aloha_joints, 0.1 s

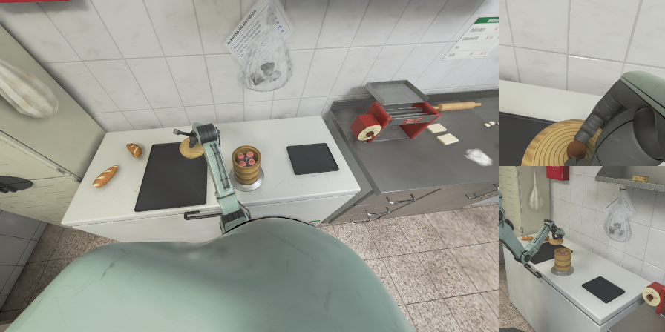R joints -47 24 104 8 -80 34, 476 534 187, -19 47 -86, 91 42 3, 9, tips 19 36 149, 21 74 150, 8 54 76, -13 51 68. Torso joints 688. Base. Head 26 56. Camera 94 32 807, 50 25 -83, 44 -90 0
[-0.822, 0.412, 1.811, 0.138, -1.401, 0.597, 0.08, 0.019, 0.036, 0.149, 0.021, 0.074, 0.150, 0.008, 0.054, 0.076, -0.013, 0.051, 0.068, 0.688, 0.000, 0.000, 0.000, 0.454, 0.975]

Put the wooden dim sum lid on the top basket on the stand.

[-0.720, 0.385, 1.943, 0.223, -1.526, 0.532, 0.00, 0.021, 0.045, 0.146, 0.022, 0.065, 0.147, 0.008, 0.054, 0.075, -0.013, 0.051, 0.067, 0.688, 0.000, 0.000, 0.000, 0.454, 0.975]
